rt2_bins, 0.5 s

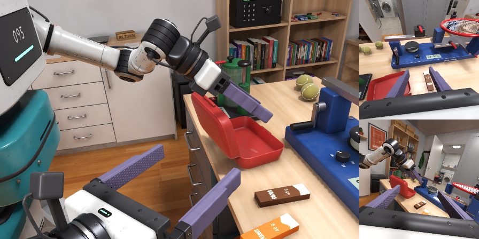R 403 -214 238, 74 67 -7, 67 -73 8, 128. L 591 -21 208, 75 -14 -64, -8 -99 12, 66. Camera 354 -544 500, 10 87 -48, 98 -16 -8

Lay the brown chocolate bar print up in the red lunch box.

0 128 128 128 128 128 128 0 130 78 61 148 152 140 123
